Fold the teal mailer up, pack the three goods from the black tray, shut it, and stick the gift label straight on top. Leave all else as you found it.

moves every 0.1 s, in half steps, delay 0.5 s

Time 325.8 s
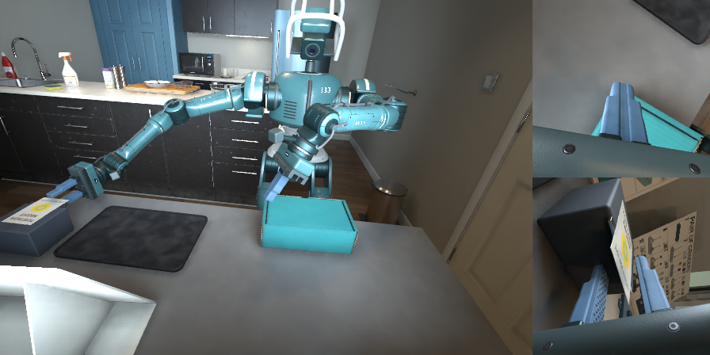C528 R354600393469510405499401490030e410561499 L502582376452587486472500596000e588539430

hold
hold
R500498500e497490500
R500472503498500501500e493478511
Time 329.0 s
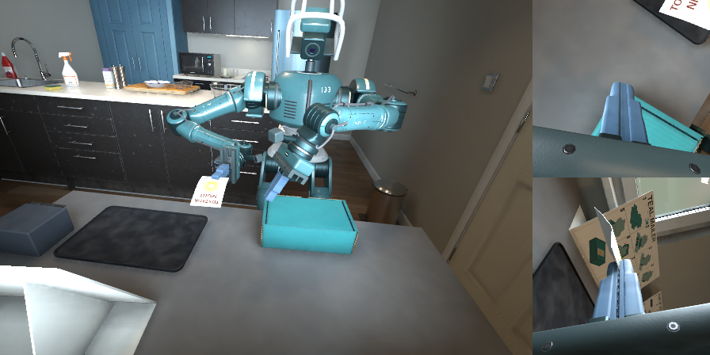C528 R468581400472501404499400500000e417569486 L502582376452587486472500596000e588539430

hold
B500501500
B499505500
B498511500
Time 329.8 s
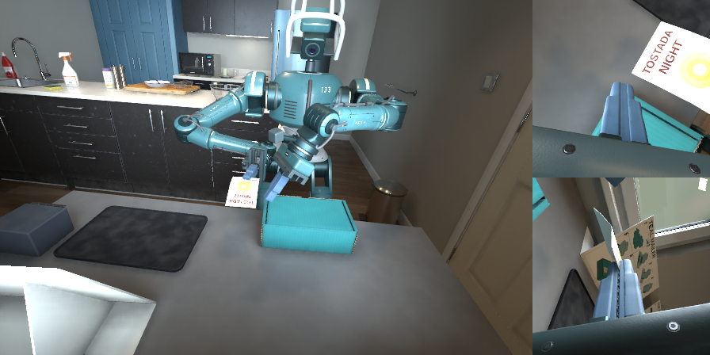C528 R486581400472500404500400500000e429569468 L502582376452587486472500596000e588539430

B495534499
B494535499
B494535499
B494534499
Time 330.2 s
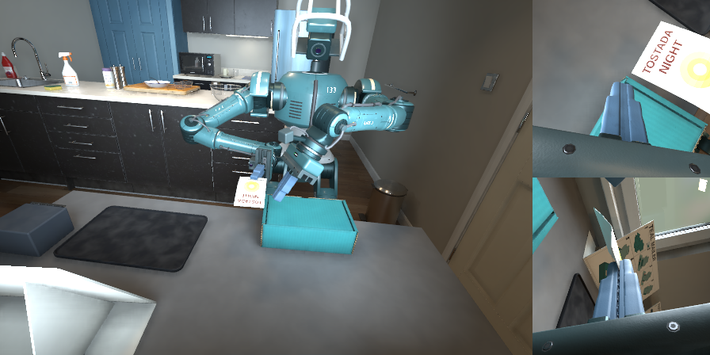C528 R493581401472500404500400500000e436569469 L509583377452587486472500596000e595539431

B495532499
B495529499
B496525500
B496520500
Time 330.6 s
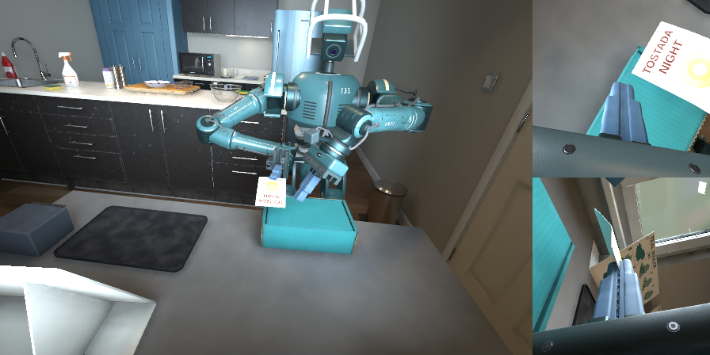C528 R505581402472500404500400500000e450569470 L521582378452587486473500596000e609539431

B497514500
B499508499
hold
hold
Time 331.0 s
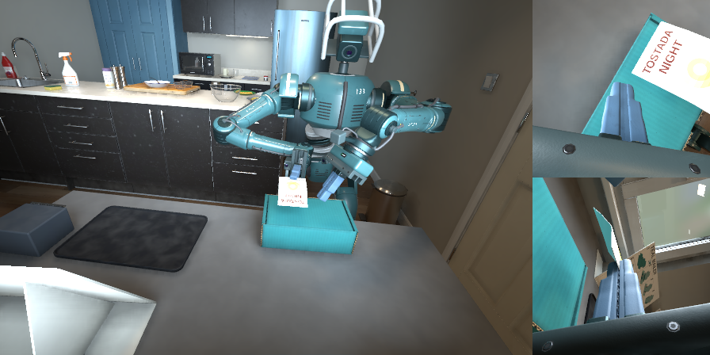C528 R521581404472500404500400500000e464569472 L537582379452587486473500596000e623539432

hold
hold
hold
hold
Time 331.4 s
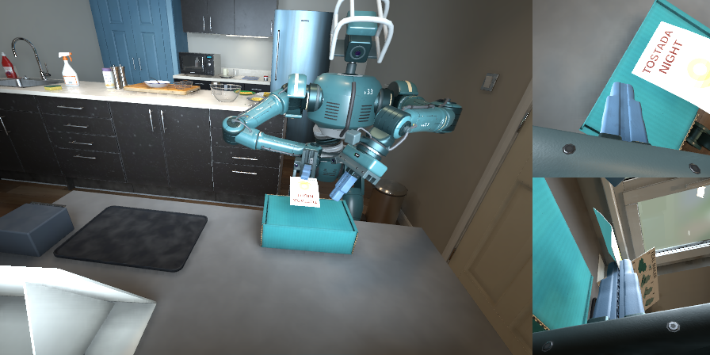C528 R528581404472500404500400500000e471569472 L543582380452586486473500596000e629539433

R494530505510500500500 L488508504
R489560509520500500500 L475518507500498500500
R491562507516502498500 L469524509
R495548504507500499500 L471522508500498500500
R501540502 L471522508500498500500
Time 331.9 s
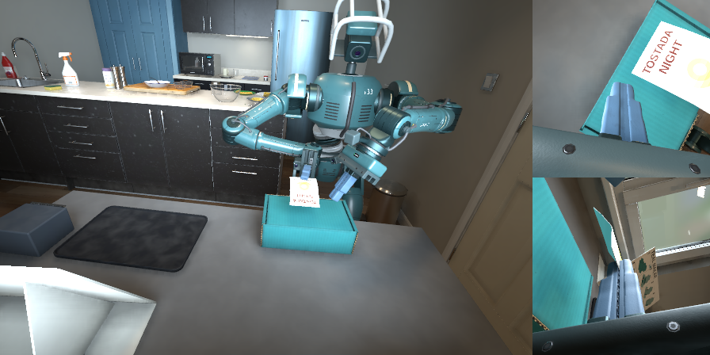C528 R527581404472500404500400500000e470569472 L543582380452587486473500596000e629539433

R501536502 L471522508500496500500
R500522500 L470522511
L471522508
L463528508
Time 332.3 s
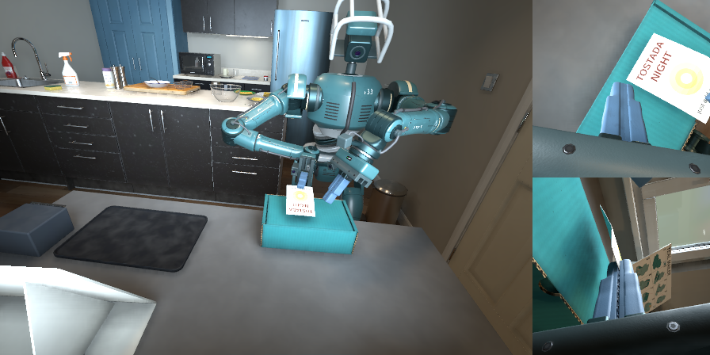C528 R526589405471508405499400491000e470571474 L540585381452587486472500596000e626540433

L462536507
L467538506
L474536505
L484532502
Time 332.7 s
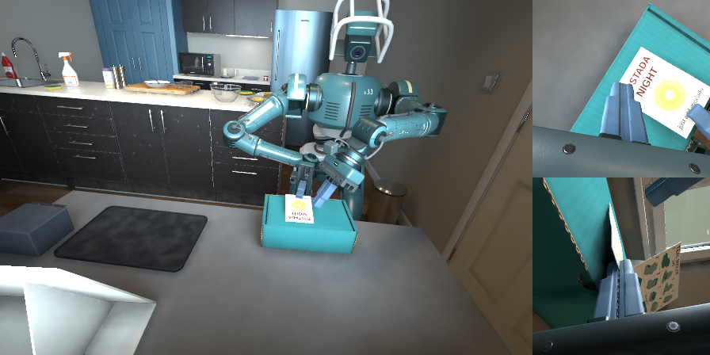C528 R526597406471510405499401490000e471574475 L533590383452587485470500595000e620542435

L494528499
L500516500
hold
hold
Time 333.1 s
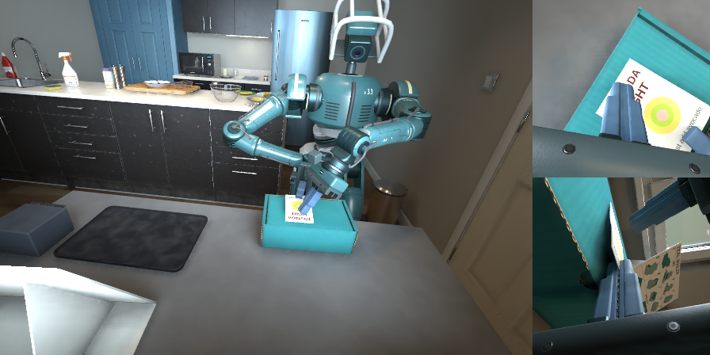C528 R525597405471510405499401490000e470574475 L525597384452587485470500596000e611547437

R501502502500500500512
hold
R500500500
hold
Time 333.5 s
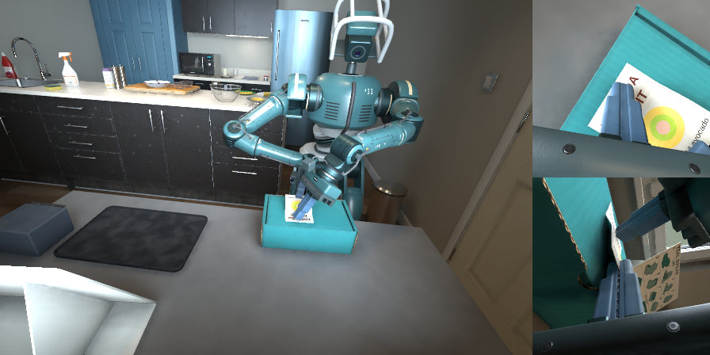C528 R525597405471510405499401490000e470574475 L523602385452586485470500596000e608549439

R501504502
R501504514
R501502527 L502510499
R500500533
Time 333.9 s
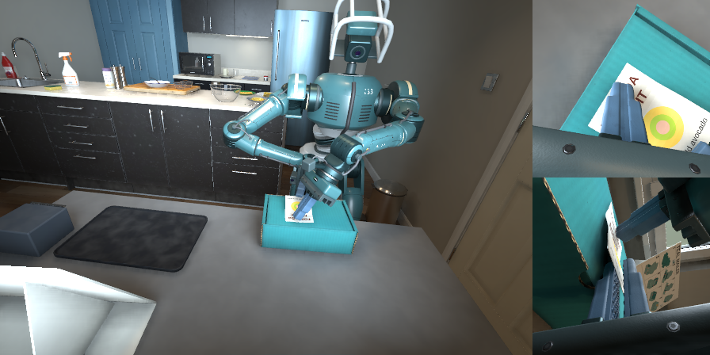C528 R525597406471510405499400490007e471574475 L523602385452586485470500596000e609549439

R496496531 L500506500
R476492521 L501492512
R454488513e463470531 L501478524e527476486
R442484507 L502480542
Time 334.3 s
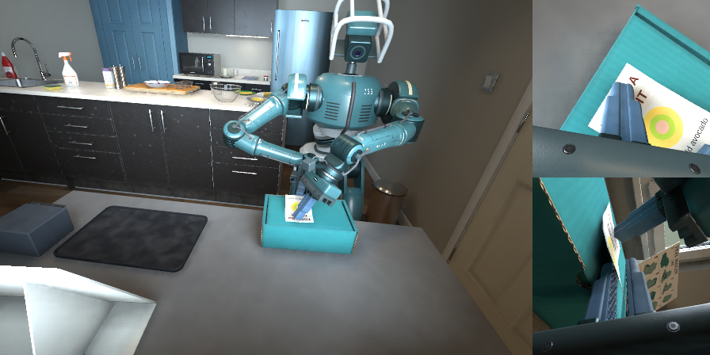C528 R526596407471509405499400491011e470574475 L523602385452586485470500596000e609549439

R438484505 L504498550
R437486504 L503518533
R441486503 L501528512
R463490501 L501522502
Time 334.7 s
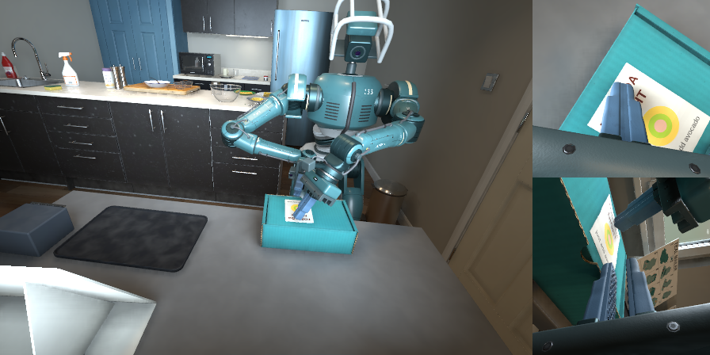C528 R524596413471510405499401490012e468574479 L523601386452587485470500596000e610549438

hold
R499502498502502499500
hold
R500500500500500500500
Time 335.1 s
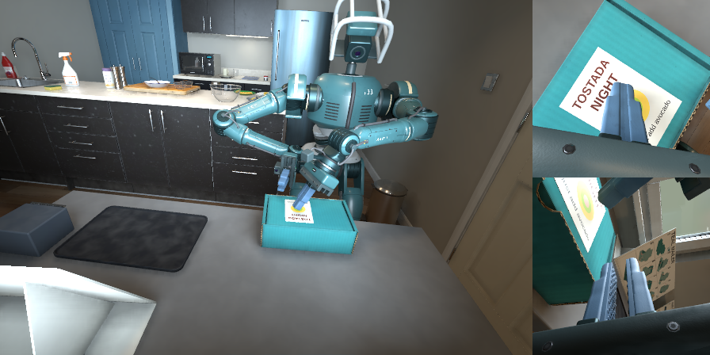C528 R511592414471510405499400490012e458565489 L523600394452586484470501595000e617546436

hold
R499502498
L501506502
L501494512
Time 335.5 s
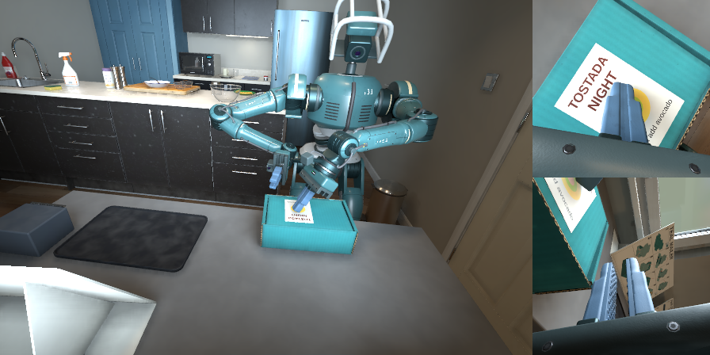C528 R506591414471510405499401490012e455563493 L523602394452586484470501595000e617547436

L502480526
L502480542
L503496549
L502518532e513494497
L501528512
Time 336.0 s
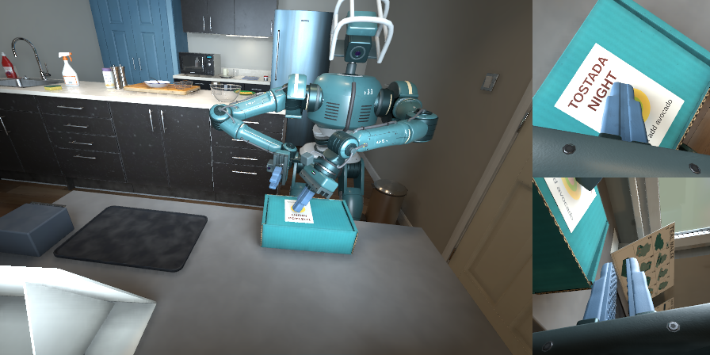C528 R506591414471510405499400490012e456563493 L523602394452586484470501595000e617547435

L500520503
hold
L500510503502500499500
hold
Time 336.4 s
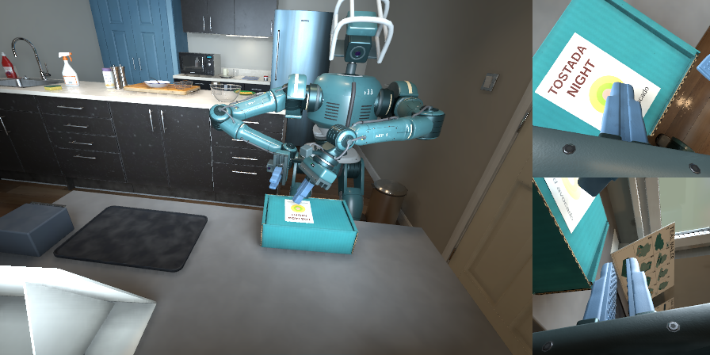C528 R506591414471510405499400490012e456563493 L524599402452586484470501595000e621544434

hold
R472486504500500500528 L504470502502500499540
R448472508 L514434502
R436464512 L540420502
R437464511 L564440504
R438466508 L580452501e581468493
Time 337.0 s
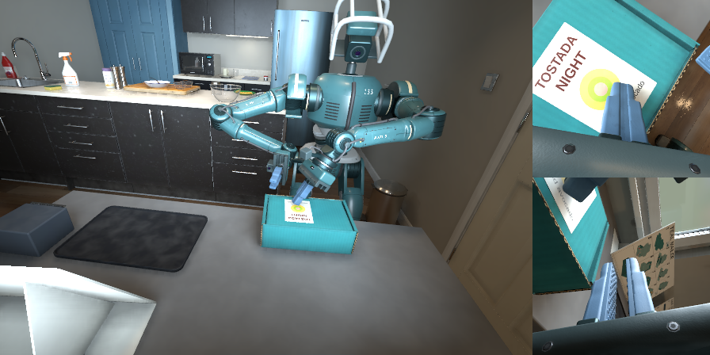C528 R506591414471510405499400490012e456563493 L524602403452586484470501595000e622544434

R439466510 L584458503e584472498
R437466511 L586460504e584472503
R442468510 L586462504
R462480507 L588462502
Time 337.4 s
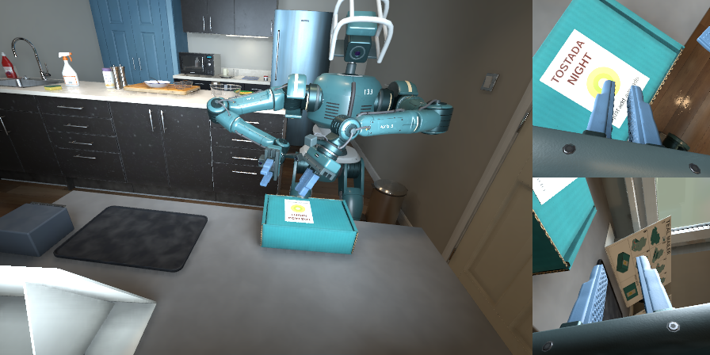C528 R497586416471510405499400490036e451556503 L528591404452586484470501595020e626539433

R487492503 L581464503
L551476501
hold
hold
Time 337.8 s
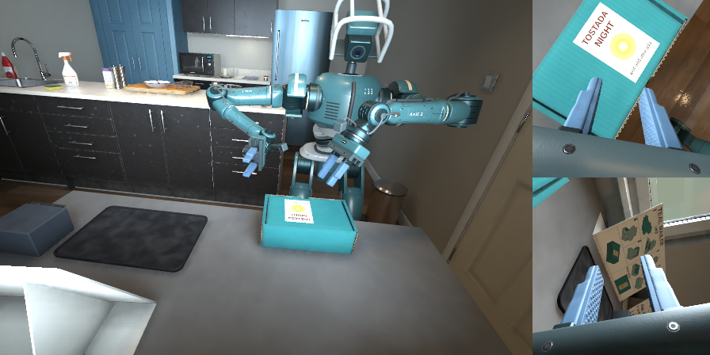C528 R483579418471510405499400490040e448548519 L545581405452586484470501595040e644533433

hold
hold
hold
hold
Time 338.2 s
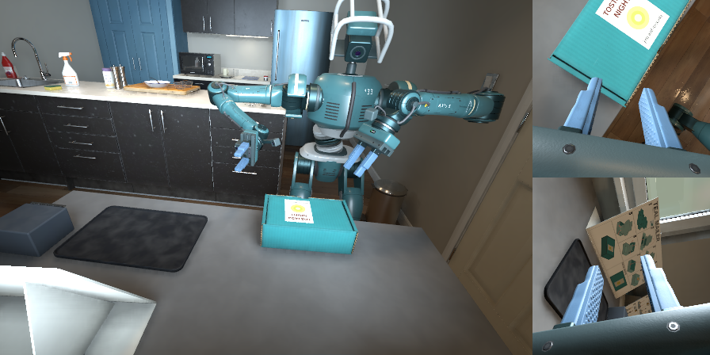C528 R479576419472510405499400490040e448545524 L561575405452586484470501595040e660530436

hold
L500502500
hold
hold
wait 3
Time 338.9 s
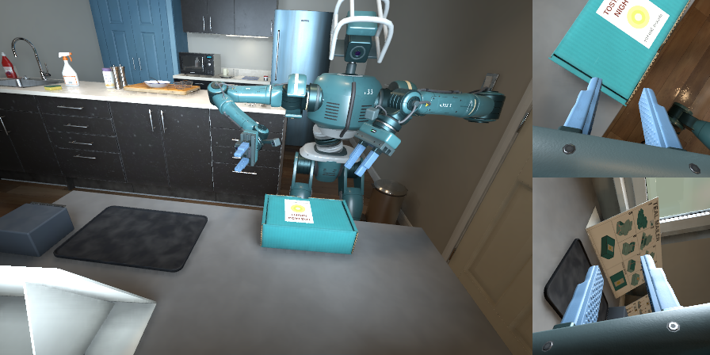C528 R479576419471509405499400490040e448545524 L561574405452586484470501595040e659530436

hold
hold
hold
hold
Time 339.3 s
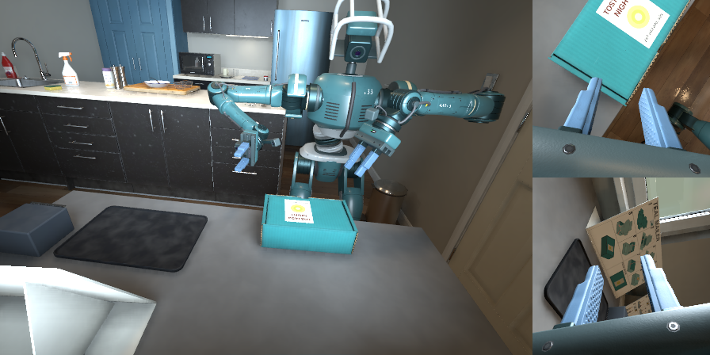C528 R479576419471509405499400490040e448545524 L561575405452586484470501595040e659530436

hold
hold
hold
hold
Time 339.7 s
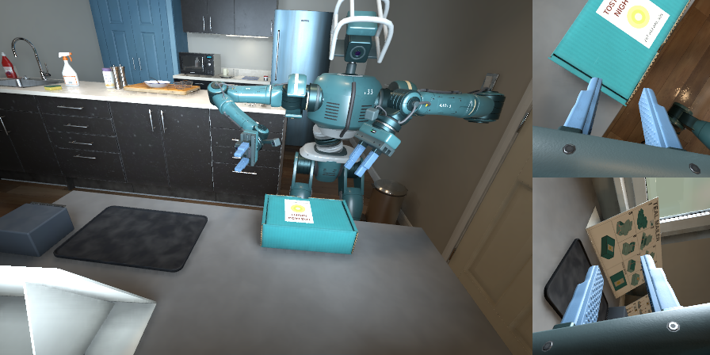C528 R479576419471509405499400490040e448545524 L561575405452586484470501595040e659530436

done
